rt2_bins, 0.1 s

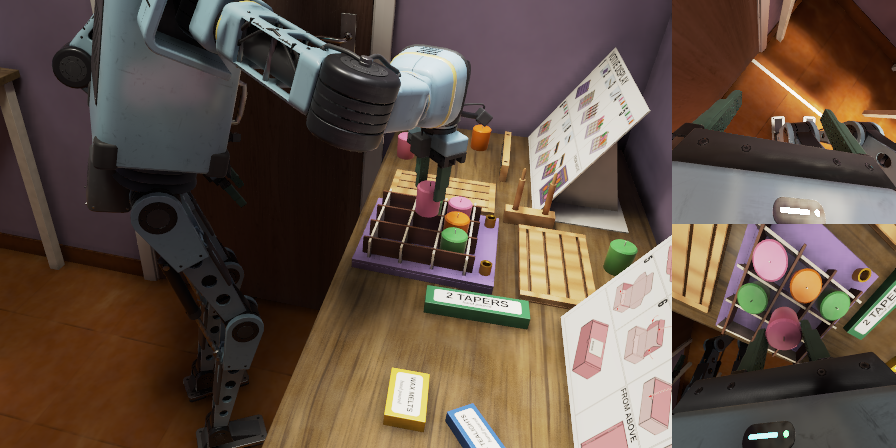R 373 -386 928, 1 0 -100, 13 -99 0, 46. L 138 196 637, 52 -16 -84, -18 -98 7, 110. Base. Camera -141 -1168 1447, 32 77 -55, 93 -37 3

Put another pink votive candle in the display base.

0 128 128 122 128 128 128 171 128 128 128 128 128 128 0 128 128 128
